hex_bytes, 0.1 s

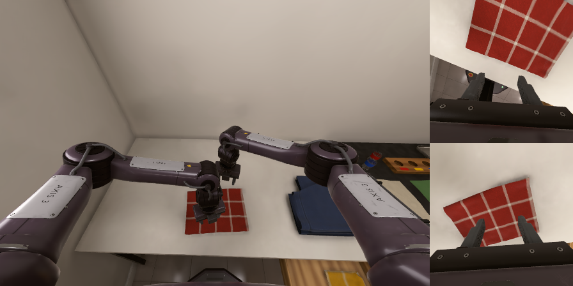R 54 665 385, 0 100 0, 98 0 -20, 60. L -21 670 217, 0 100 0, 95 0 33, 60. Base. Head 0 46. Camera 1645, 0 72 69, 100 0 0

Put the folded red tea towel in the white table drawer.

8257657CB80280274174880A8697C08028028CF745800800800800800
